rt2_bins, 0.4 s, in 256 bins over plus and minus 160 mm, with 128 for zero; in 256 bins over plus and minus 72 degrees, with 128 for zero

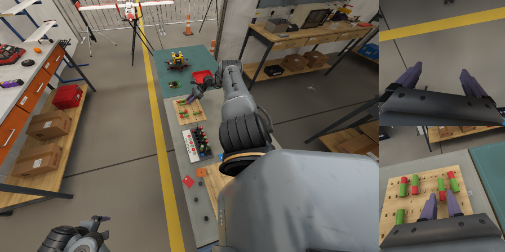R 230 -770 37, 66 24 -71, 34 -94 0, 27. L 534 30 20, 0 0 -100, 0 100 0, 94. Base. Head -85 55. Camera 166 -71 716, 5 -57 -82, -100 -8 0

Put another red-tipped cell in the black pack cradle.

0 131 129 122 128 128 128 182 128 128 128 128 128 128 0 128 128 128 128 128
